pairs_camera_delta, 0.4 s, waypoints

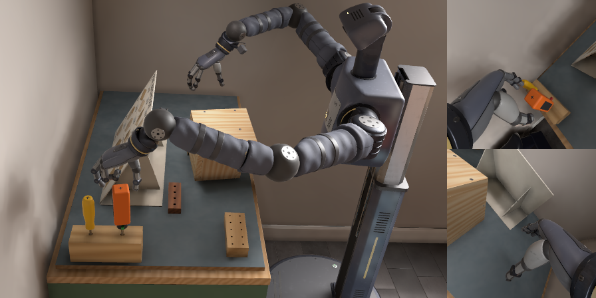R -60 -234 1945, -7 83 55, -92 16 -36, 96, tips 15 -12 123, 21 102 125, 4 105 125, -12 105 122, -28 100 104. L -262 86 1330, -9 85 53, 98 16 -9, 68, tips 15 -5 124, 23 -88 126, 6 -88 125, -10 -41 66, -22 -39 59. Base. Camera 1093, 8 -83 -55

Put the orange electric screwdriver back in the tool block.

R: position x=+0 y=+0 z=+0 thumb thumb_x=+0 thumb_y=+0 thumb_z=+0 index index_x=+0 index_y=+3 index_z=-1 middle middle_x=+0 middle_y=+1 middle_z=+0 ring ring_x=+0 ring_y=+1 ring_z=+0 little little_x=+0 little_y=+4 little_z=-2 | L: position x=+18 y=-16 z=-10 grip=+28 thumb thumb_x=+0 thumb_y=+17 thumb_z=-1 index index_x=+0 index_y=-17 index_z=-1 middle middle_x=+0 middle_y=-18 middle_z=+0 ring ring_x=+0 ring_y=+0 ring_z=+0 little little_x=+1 little_y=+0 little_z=-1 | base forward=+0 left=+0 turn_left=+0.0
